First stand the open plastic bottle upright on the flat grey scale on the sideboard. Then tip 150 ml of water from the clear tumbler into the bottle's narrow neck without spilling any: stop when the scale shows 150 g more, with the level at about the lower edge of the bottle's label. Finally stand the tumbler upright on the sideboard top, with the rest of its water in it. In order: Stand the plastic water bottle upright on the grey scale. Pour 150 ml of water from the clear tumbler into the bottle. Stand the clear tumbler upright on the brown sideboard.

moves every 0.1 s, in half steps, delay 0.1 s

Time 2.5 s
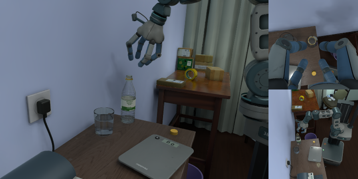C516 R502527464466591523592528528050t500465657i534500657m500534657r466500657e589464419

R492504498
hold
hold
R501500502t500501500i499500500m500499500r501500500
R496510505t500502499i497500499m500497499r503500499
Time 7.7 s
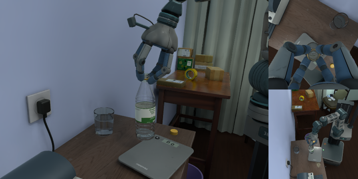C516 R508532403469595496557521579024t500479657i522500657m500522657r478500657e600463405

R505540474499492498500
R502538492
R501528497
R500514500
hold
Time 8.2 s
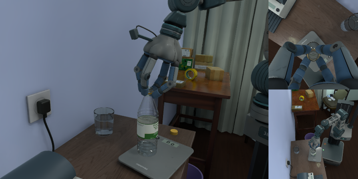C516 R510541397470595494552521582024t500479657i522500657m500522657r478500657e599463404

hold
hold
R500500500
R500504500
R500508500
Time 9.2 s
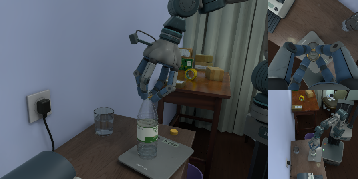C516 R509543397470595494552522582024t500479657i522500657m500522657r478500657e599463404

hold
hold
hold
hold
R500500500
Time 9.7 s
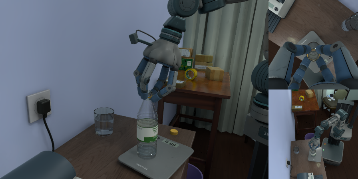C516 R509543397470595494553521582024t500479657i522500657m500522657r478500657e599463404

Rt500501499i498500499m500498499r502500499
Rt500501500i499500500m500499500r501500500
Rt500498500i502500500m500502500r498500500
Rt500496500i504500500m500504500r496500500
Rt500489500i510500500m500510500r490500500
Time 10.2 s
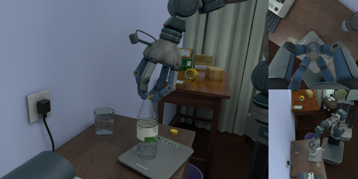C516 R509542397470595494553521582027t500478657i523500657m500524657r477500657e599463404

Rt500489500i510500500
Rt500493500i507500500
hold
hold
hold
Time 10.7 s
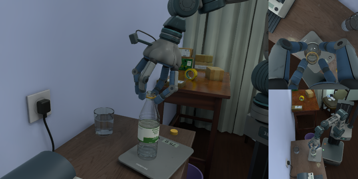C516 R509543397470595494553521582047t500467657i533500657m500533657r468500657e599463404

R501484502t500489500i511500500m500511500r489500500
R501466502t500477500i523500500m500523500r477500500
R498444501t500468500i533500500m500533500r467500500
R494432506501504502500t500475500i527500500m500526500r473500500
R477444528500516504500
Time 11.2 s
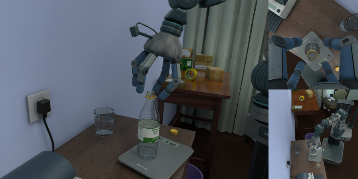C516 R509534397470595494553521582098t500440658i557500658m500558658r443500658e601463404

R460468550500528507500
R446490562499534510500
R443500564500536512500i501500500
R443504564502536511500
R444510566502534511500
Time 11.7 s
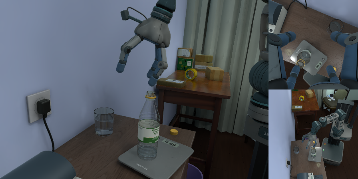C516 R497528411463593503571526565117t500432658i568500658m500568658r432500658e592464407

R444528566501528509500
R445548565501520506500
R449568558501510502500
R454580553
R457584549499500498500
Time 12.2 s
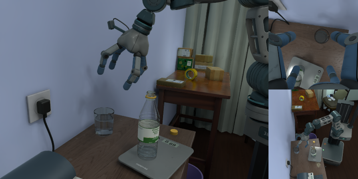C516 R483540428460591511581529551117t500432658i568500658m500568658r432500658e578468412

R457584549
R459576545
R467566538500498500500
R476548526
R484532516
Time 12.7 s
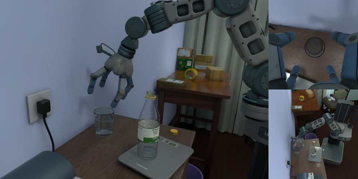C516 R473559440462592511582528551117t500432658i568500658m500568658r432500658e564475420

R492514507500500500500
hold
hold
hold
R500502500
R496500498e498508492
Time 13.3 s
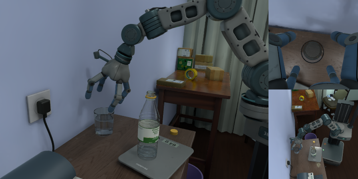C516 R471562442462592511581528551117t500432658i568500658m500568658r432500658e562476421

R491500493e495516484
R490498492e495522480
R492500495e497526479
Re501532478
R502502499500500500500e504538479
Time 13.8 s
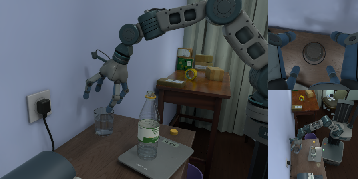C516 R470562440462592510582528551117t500432658i568500658m500568658r432500658e562483416

R505502501e509534483
R509502504e510524489
R508502505e509514495
Re503506498
hold
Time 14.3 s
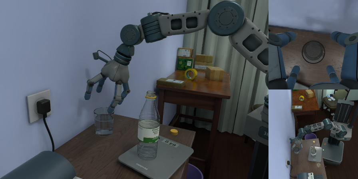C516 R471562441462592510581528551117t500432658i568500658m500568658r432500658e563488413

hold
R500512500t500505500i495500500m500496500r504500500
R500526500
R502540499m500496500r504500500
R500550500t500502500i496500500m500496500r504500500
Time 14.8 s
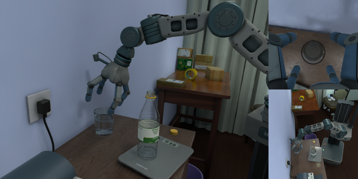C516 R471566441462592510582528551110t500436658i565500658m500565658r435500658e563490413

R500556500t500508499i487500499m500487499r513500499
R500558500t500503500i496500500m500497500r503500500
R502550499t500498500i502500500m500502500r498500500
R502538499m500506500
R500530500t500497500
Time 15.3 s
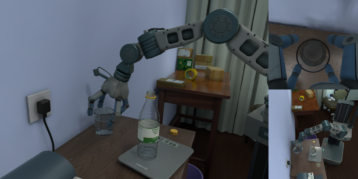C516 R471580441462592510582528551103t500439657i560500658m500560658r439500658e560494414

R500522500
R500512500
hold
hold
R500500500t500505500i495500500m500495500r505500500
hold
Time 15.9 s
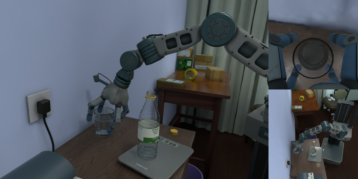C516 R471584441462592510582528551105t500438657i562500658m500562657r438500658e559496414

Rt500505500i495500500m500495500
Rt500505500i495500500m500495500r505500500
Rt500505500i495500500m500495500r505500500
Rt500505500i495500500m500495500r505500500
Rt500505500i495500500m500495500r505500500
Rt500505500i495500500m500495500r505500500
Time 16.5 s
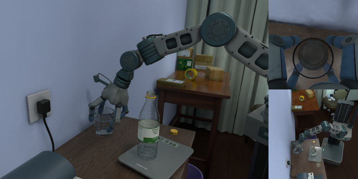C516 R471584441462592510582528551088t500447657i553500658m500554658r446500658e559496414

Rt500505500i495500500m500495500r505500500
Rt500505500i495500500m500495500r505500500
Rt500505500i495500500m500495500r505500500
Rt500499500i499500500m500495500r506500500
Rm500499500r506500500
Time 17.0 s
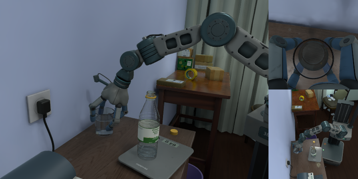C516 R471584441462592510582528551076t500453658i548500658m500547658r453500658e559496414

Rt500504499i495500499m500495499r505500499
Rt500512497i484500496m500486496r514500496
Rt500517496i475500493m500476493r523500493
Rt500518495i473500492m500474492r526500491
Rt500517496
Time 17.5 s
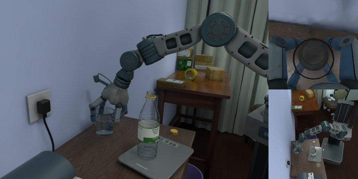C516 R471584441462592510582528551072t500454657i547500657m500545657r455500657e559496414

R500498500500500500500
Rr525500492
Rm500474492
hold
hold
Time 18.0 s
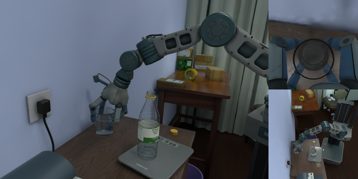C516 R471584441463592510582527551072t500455657i547500657m500545657r455500657e559496415

hold
hold
R500496500
hold
hold
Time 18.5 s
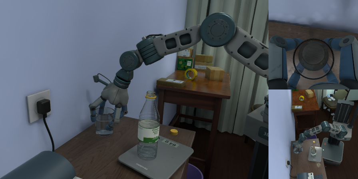C516 R471584441463592510582527551072t500455657i547500657m500545657r455500657e559496415

R502486499
R502474499
R502458499e509492495
R502446499
R504432495501498502500
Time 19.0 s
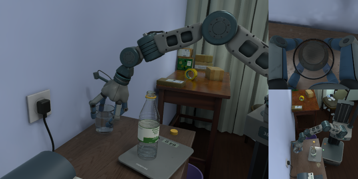C516 R471578441463592510582528551072t500455657i547500657m500545657r455500657e561493414

R505424492502498503500
R506414487501496506500
R510408482501494506500i474501492m499474492r525501492
R515406477500492507500i474501492m499474492r525501492
R517410469501492509500i474501492m499474492r525501492
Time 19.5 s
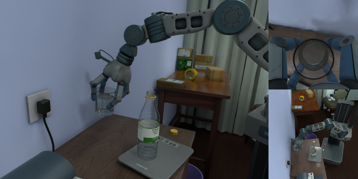C516 R473557438458590510578530554072t500455657i546500657m500545657r455500657e569484410

R525424452502492511500i474501492m499474492r525501492
R534438436502492511500i474502492m499474492r525502492
R539450425502490511500i474502492m499474492r525502492
R540458423502490511500i474502492m499474492r525502492
R542460422502492511500i474502492m499474492r525502492
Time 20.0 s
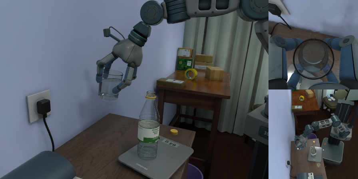C516 R481540422449586507570537561072t500455657i546500657m500545657r455500657e586474401

R542460422503492510500i474502492m499474492r525502492
R544462421502490511500i474502492m499474492r525502492e569486464
R543466423501490513500i474502492m499474492r525502492
R541480436502492520500i474502492m499474492r525502492
R536496455503496524500i474502492m499474492r525502492
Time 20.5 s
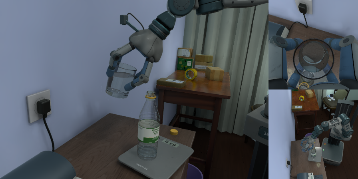C516 R491531401438579504560544567072t500455657i546500657m500545657r455500657e604469391

R529510478503498524500i474502492m499474492r525502492
R520514490502498522500
R512514497501500518500
R509512499501500513500
R507508500499500510500
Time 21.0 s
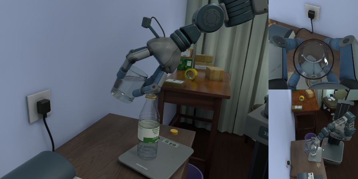C516 R496534397424565504549553569072t500455657i546500657m500545657r455500657e615468390

R507506500500500507500
hold
hold
hold
hold
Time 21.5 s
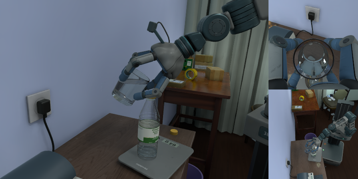C516 R497535397422562504547555569072t500455657i546500657m500545657r455500657e616468390

hold
hold
hold
hold
hold
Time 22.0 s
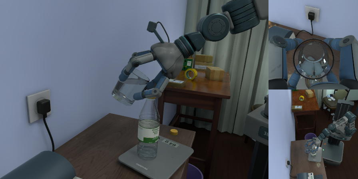C516 R497535397422562504547555569072t500455657i546500657m500545657r455500657e616468390

R501498502499500503500
hold
hold
hold
hold
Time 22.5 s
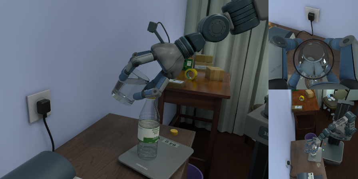C516 R497535397421561504547556569072t500455657i546500657m500545657r455500657e616468390

hold
hold
hold
hold
hold
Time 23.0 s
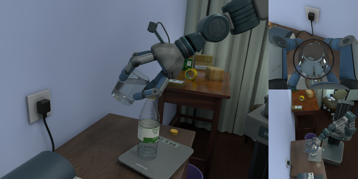C516 R497535397421561504547556569072t500455657i546500657m500545657r455500657e616468390

hold
R503496501
R504496500501500502500
R507496500
R509498499500500504500
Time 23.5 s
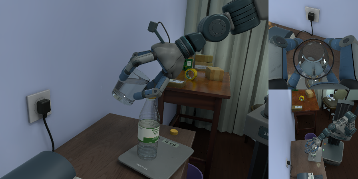C516 R498535397421561504546556569072t500455657i546500657m500545657r455500657e616468390

R509498499499498505500
R509496499500498504500
R508496502500500504500
R510496501
R507496500499500503500
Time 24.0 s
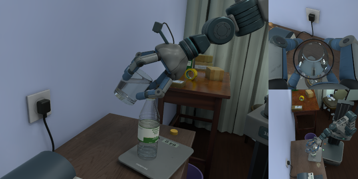C516 R500535397419558503544558569072t500455657i546500657m500545657r455500657e619467390

R505496501
hold
R503498501
R502498499501498502500
hold
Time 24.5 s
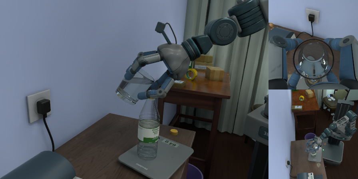C516 R501534397418557503543558569072t500455657i546500657m500545657r455500657e620467390

hold
hold
R502500499499500510500
R500504500500500519500
R500506500501500530500
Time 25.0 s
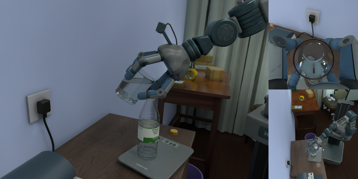C516 R501535397415553502540560569072t500455657i546500657m500545657r455500657e620467391

R497504499502500534500
R496506500501502530500
R491506501501502521500
R491504501501500513500
R496500500501500509500
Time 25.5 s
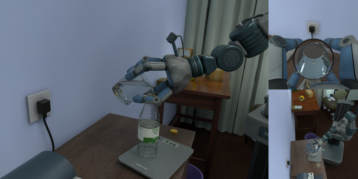C516 R499536397405532504525567570072t500455657i546500657m500545657r455500657e616470391

R500496500500500507500
R502496499500500507500
R503498501500500507500
R501496502500500507500
R500496500500500507500
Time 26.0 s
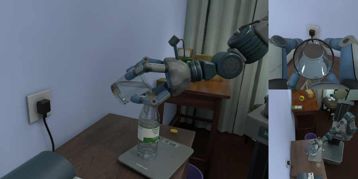C516 R499536397403526504521569570072t500455657i546500657m500545657r455500657e615471391

R500496500501500506500
R501496502501500506500
R501496502500500507500
R503496501500500507500
R502496499500500507500
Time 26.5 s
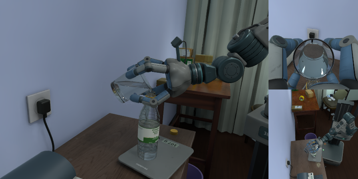C516 R499535397402520504517570570072t500455657i546500657m500545657r455500657e614472392

R502496499500500507500
R500496500500500507500
R501496502501500506500
R503496501501500506500
R502496499501500509500
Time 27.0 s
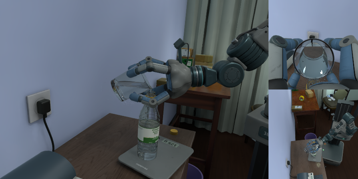C516 R499534397401514504513570570072t500455657i546500657m500545657r455500657e613473392

R502498499501500509500
R500498500500500507500
R501496502500500507500
R501496502500500507500
R503496501500500507500
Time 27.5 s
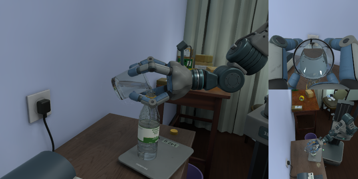C516 R499534397400508504508571570072t500455657i546500657m500545657r455500657e611474392

R502494499501500509500
R502496499501500509500
R500498500501500509500
R501496502501500509500
R503494501501500509500
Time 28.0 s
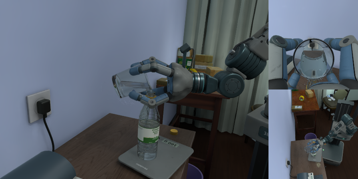C516 R499533397400500504503571570072t500455657i546500657m500545657r455500657e609476393

R502496499500500507500
R502498499501500509500
R502496499501500509500
R503496501501500509500
R503496501501500509500
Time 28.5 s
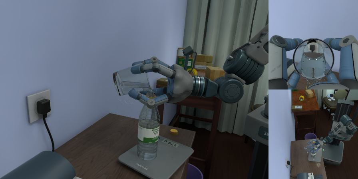C516 R500532397400493504497571571072t500455657i546500657m500545657r455500657e607479393

R501498502499500510500
R501496502499500510500
R503496501502500511500
hold
R502500499499500491500
